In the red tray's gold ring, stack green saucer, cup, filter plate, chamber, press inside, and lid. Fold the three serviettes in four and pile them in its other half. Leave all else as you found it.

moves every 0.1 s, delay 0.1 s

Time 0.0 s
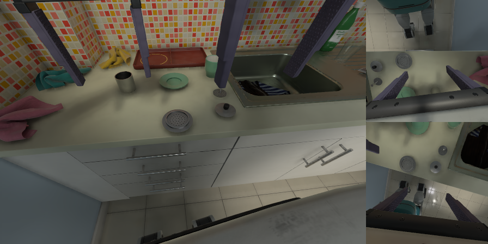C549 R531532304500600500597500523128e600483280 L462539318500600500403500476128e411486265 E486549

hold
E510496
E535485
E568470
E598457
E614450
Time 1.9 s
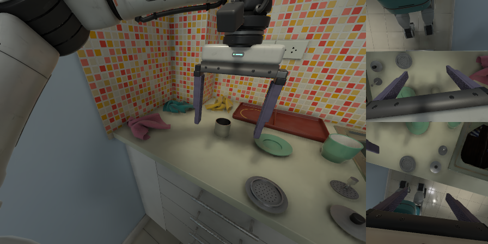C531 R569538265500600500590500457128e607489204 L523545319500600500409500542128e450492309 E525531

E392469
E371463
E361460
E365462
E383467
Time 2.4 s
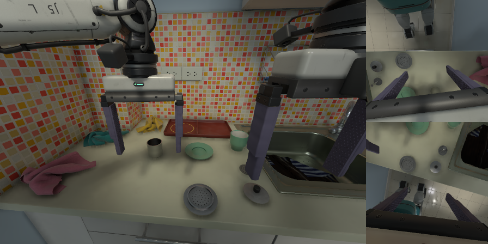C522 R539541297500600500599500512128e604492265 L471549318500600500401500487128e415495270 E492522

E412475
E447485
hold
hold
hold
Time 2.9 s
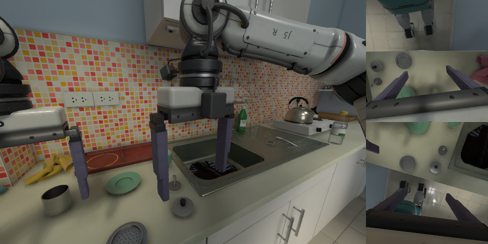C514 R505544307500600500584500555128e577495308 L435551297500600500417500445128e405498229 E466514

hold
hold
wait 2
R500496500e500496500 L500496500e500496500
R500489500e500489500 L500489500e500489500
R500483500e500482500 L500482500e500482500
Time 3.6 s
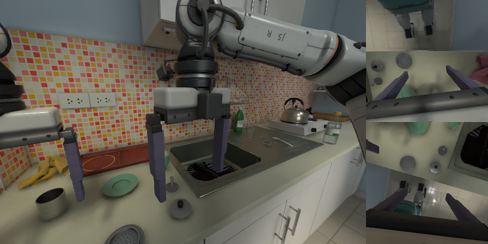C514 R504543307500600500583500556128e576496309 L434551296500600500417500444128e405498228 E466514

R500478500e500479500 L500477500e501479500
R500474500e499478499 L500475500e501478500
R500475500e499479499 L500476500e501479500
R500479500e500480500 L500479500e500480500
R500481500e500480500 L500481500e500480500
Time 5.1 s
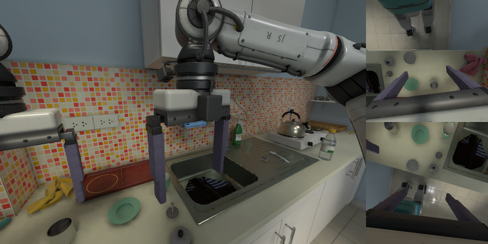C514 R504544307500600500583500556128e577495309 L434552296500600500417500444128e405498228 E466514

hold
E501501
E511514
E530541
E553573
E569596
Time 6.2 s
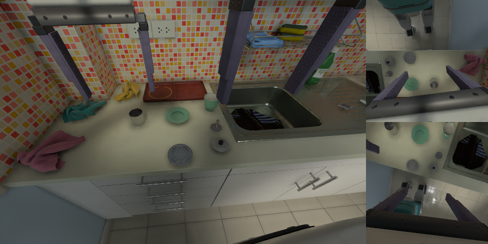C545 R533533303500600500598500520128e601484277 L464541318500600500402500479128e412487266 E488545

hold
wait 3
B500500499
B503500490
B507500476
R501500501 B511500460
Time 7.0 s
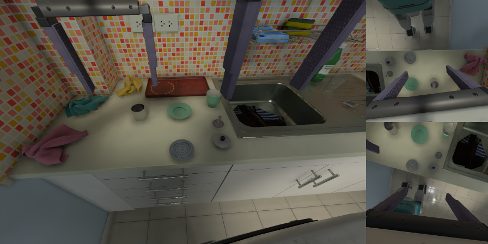C546 R534533302500600500598500519128e602484276 L466540319500600500402500480128e412487268 E488546

B515499447
R501500500 L501500501 B518499438
L502500501 B519499433
B519499432
B519499435
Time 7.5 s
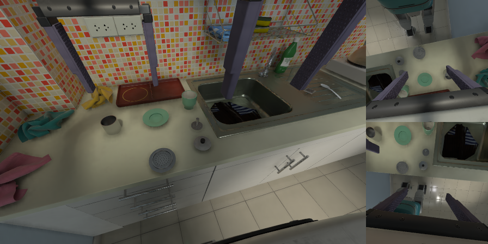C546 R534533302500600500598500519128e602484276 L466540319500600500402500480128e413487268 E488546

B517499442
R500500500 L499500500 B513499453
B509499466
B505500482
L499500499 B502500497
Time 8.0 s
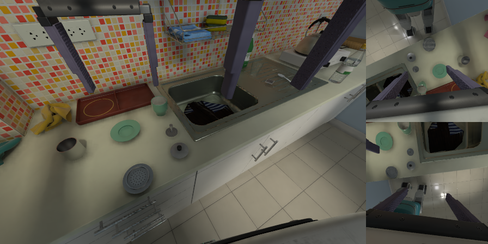C546 R534533302500600500598500519128e602484275 L466540319500600500402500480128e413487268 E488546

R498500500 L498500499 B501500505
B502500507
hold
hold
hold
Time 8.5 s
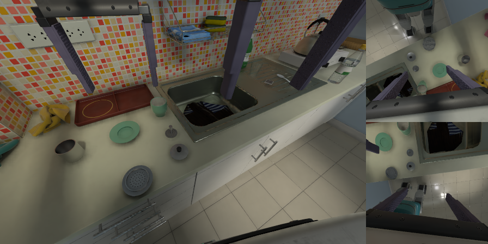C546 R534533302500600500598500519128e602484276 L465540319500600500402500480128e412487268 E488546

hold
hold
hold
hold
hold
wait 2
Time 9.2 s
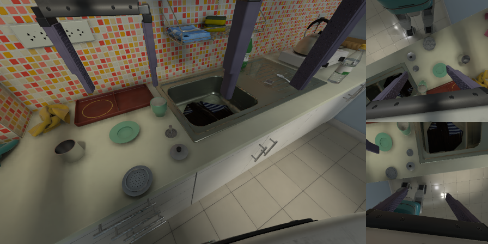C546 R534533302500600500598500519128e602484276 L465540319500600500402500480128e412487268 E488546

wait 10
L500501500
L498504501501500500500
L495509503502500500500
L492517505504500501500
L489524507505500501500
L486530509506500502500
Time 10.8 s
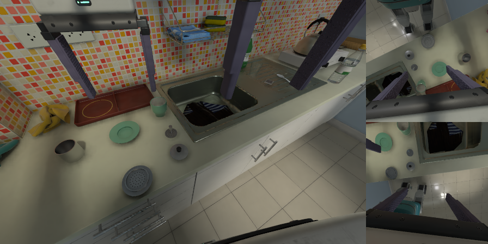C546 R534533302500600500598500519128e602484276 L463546321499600505402500480128e409488267 E488546

L484533510508500502500
L484534511508500501500e483508495
L483535511508499501500
L483535511508499502500
L484534510508500502500
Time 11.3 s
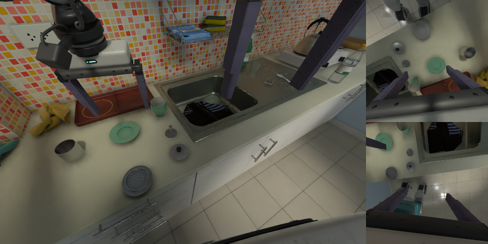C546 R534533302500600500598500519128e602484276 L454565327496598519402500480128e400493266 E488546

L484534510508500502500
L483534510508500502500
L483535511508500502500e490510499
L484534511508500501500e492510500
L486530509507500501500
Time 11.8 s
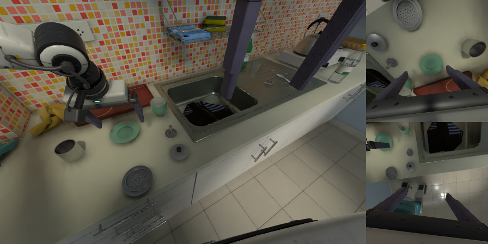C546 R534533302500600500598500519128e602484276 L445584333493594534402500480128e393500265 E488546

L488525507506500501500
L491518505504500501500
L494511503503500501500
L497505502
hold
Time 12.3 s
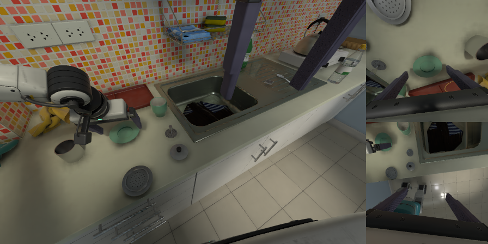C546 R534533302500600500598500519128e602484276 L440595336492591542402500480128e390505266 E488546

hold
hold
L500502501
L499504503
L498508504
L498510505
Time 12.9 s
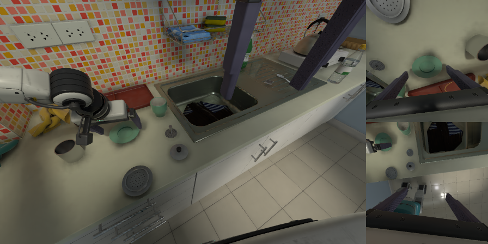C546 R534533302500600500598500519128e602484276 L440597337491591542402500480128e390506266 E488546

L498512506
L498513506
L498512506
L499511505
L499509504
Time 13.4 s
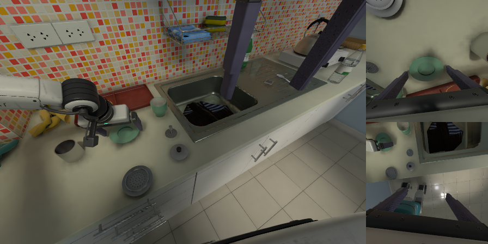C546 R534533302500600500598500519128e602484276 L438603340491591542402500480128e391510269 E488546

L499508504
L500506503
L500504502
hold
hold
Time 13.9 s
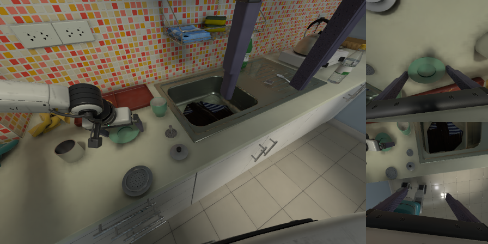C546 R534533302500600500598500519128e602484276 L438607341491591542402500480128e392512271 E488546

hold
L500500500500499500495
hold
L500500500500500500500
L500500499500500500495
hold
L500500500500500500495
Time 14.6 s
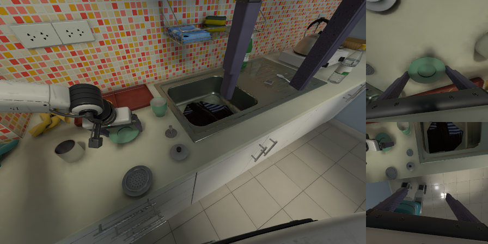C546 R534533302500600500598500519128e602484276 L438607341491590542402500479120e392512271 E488546

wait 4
L500497500
L500492500
L500486500e501490496
L499481501
L496479504
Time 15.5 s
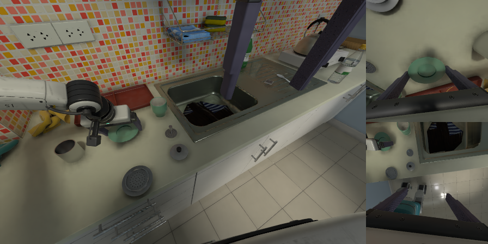C546 R534533302500600500598500519128e602484276 L438604341491590542402500479119e392510270 E488546

L491479508
L484484513
L478490519
L472495525
L467498528
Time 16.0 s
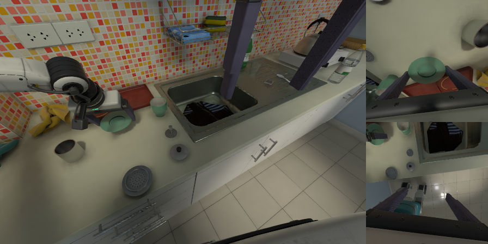C546 R534533302500600500598500519128e602484276 L431594347491591541402500479119e390508267 E488546

L466500529
L466500529
L466499529
L466499529
L466499529
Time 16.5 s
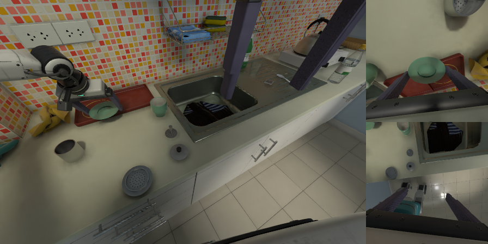C546 R534533302500600500598500519128e602484276 L413594363492591541402500479119e388515269 E488546

L467499529
L470499526
L475499522
L482499516
L488499510
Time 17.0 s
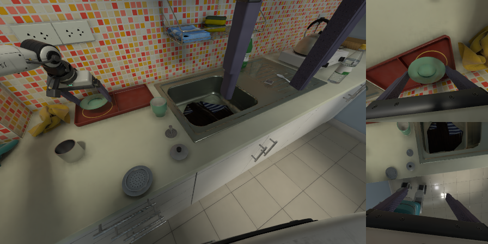C546 R534533302500600500598500519128e602484276 L396594378492591541402501479119e393523276 E488546

L494499505
hold
hold
L500501500
L499504501
L498508503
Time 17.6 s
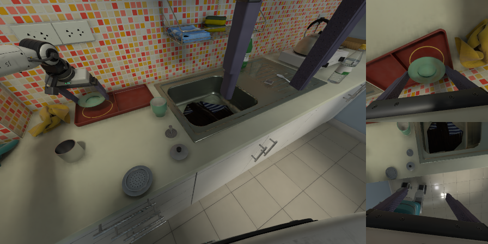C546 R534533302500600500598500519128e602484276 L393594381491590542402500479119e395525278 E488546

L497511504
L497512504
L496513503
L497512502
L499510502
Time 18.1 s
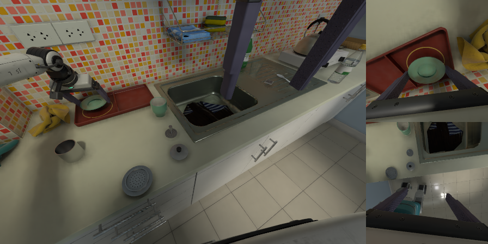C546 R534533302500600500598500519128e602484276 L391600382491591541402500479119e397529280 E488546

L500508502
L500507501
L500506500
L500505499
L500503499
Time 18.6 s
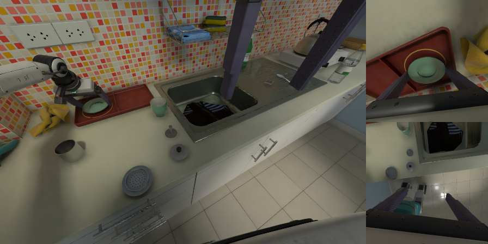C546 R534533302500600500598500519128e602484276 L391605383491590542402500479119e398532281 E488546

L500503499
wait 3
L500501499
L501500497
L502499496
L503499497
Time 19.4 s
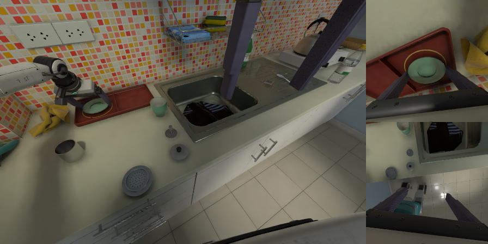C546 R534533302500600500598500519128e602484276 L391605383491590542402500479120e397532280 E488546

L502499498
L501500498
L500501499
hold
hold
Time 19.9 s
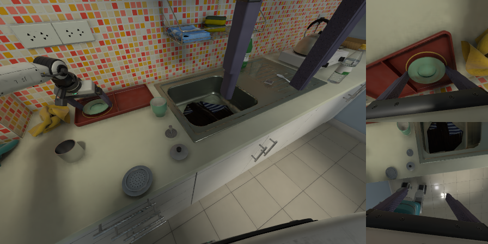C546 R534533302500600500598500519128e602484276 L392605381491590542402500479119e396531279 E488546

L500501500500500500510
hold
hold
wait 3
L501499499
L501497498e499494499
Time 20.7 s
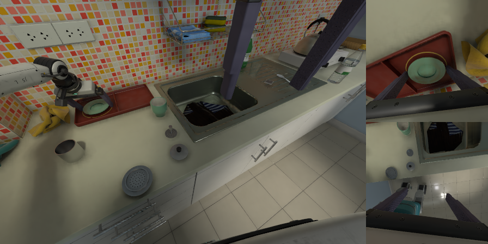C546 R534533302500600500598500519128e602484276 L392606381491590542402500479128e396531279 E488546

L500494497
L501491496
L501487494
L501482492
L502478490
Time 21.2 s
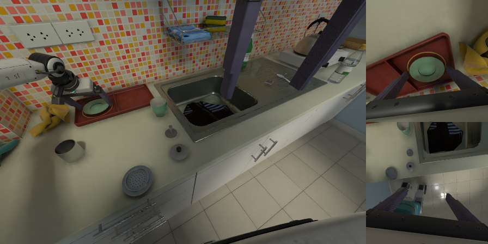C546 R534533302500600500598500519128e602484276 L392601379491590542402500479128e394527277 E488546

L503475489
L503474488
L502476489
L501482492
L501489495
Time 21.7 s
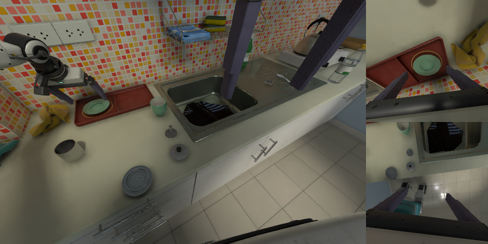C546 R534533302500600500598500519128e602484276 L393588373491590542402500479128e389519271 E488546

L501496498
hold
L500500500
hold
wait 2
L506500500500501500495
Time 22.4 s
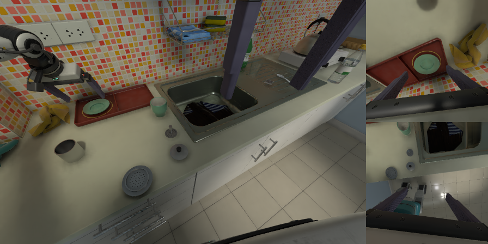C546 R534533302500600500598500519128e602484276 L394585372491590542402500479128e388517270 E488546

L512499500500502500500
L521499499500503500500
L529499498500504500500e506492503
L536499498500505500495
L541499498500505500500
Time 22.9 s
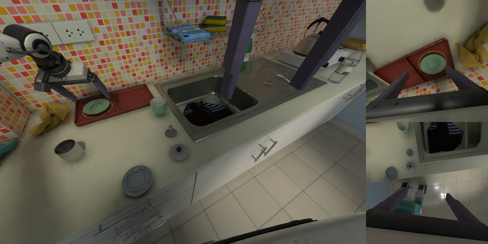C546 R534533302500600500598500519128e602484276 L403585372493590542401500483123e390515271 E488546

L543499498499505500495
L543499498499506500500
L544499498500506500495
L544499497500506499500
L543499497500506499497
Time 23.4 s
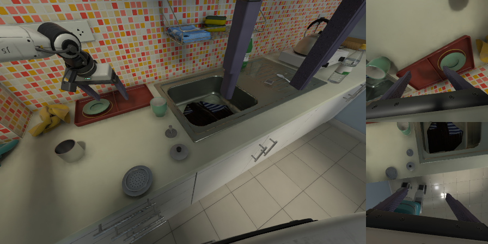C546 R534533302500600500598500519128e602484276 L426584370497591542400500494108e396512275 E488546

L542500498500505500500e518494509
L543500498500505500500e520494510
L544498498500506500500e520496510
L543498498500506500500e521497510
L542499498500506499500
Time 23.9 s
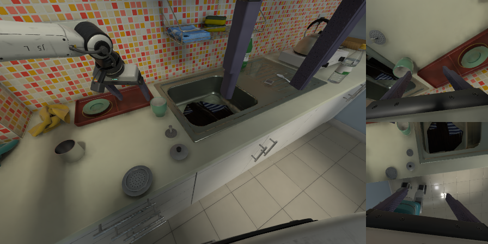C546 R534533302500600500598500519128e601484276 L450584369502591542400500505105e406510280 E488546

L538499498500505499500
L532500498500504500500
L523499498500503500500
L514499499500502500500
L507500500
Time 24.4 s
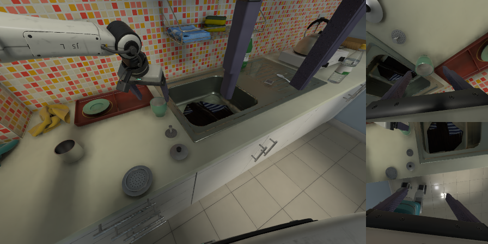C546 R534533302500600500598500519128e601484276 L469583368505591542401500513105e416510284 E488546

hold
hold
hold
hold
L500502501
L500505502
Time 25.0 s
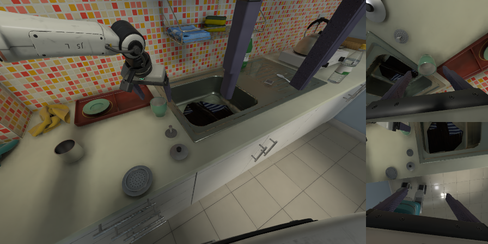C546 R534533302500600500598500519128e602484276 L471583368506591542401500514105e417510284 E488546

L500508504
L500511505
L501514507
L502515508
L502516508
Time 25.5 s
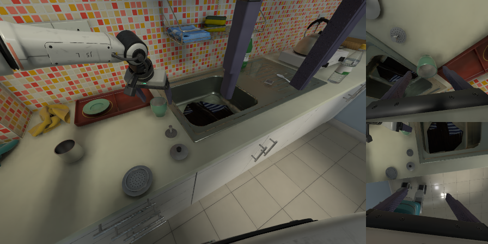C546 R534533302500600500598500519128e602484276 L471589370506591542401500514105e419513286 E488546

L501516508
L501515507
L501512506
L500508504
L500505502
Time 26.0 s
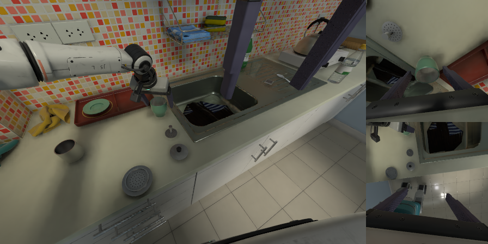C546 R534533302500600500598500519128e602484276 L472597374506591542401500514105e422519289 E488546

L500503501
hold
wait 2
L500500500500500500495
hold
hold
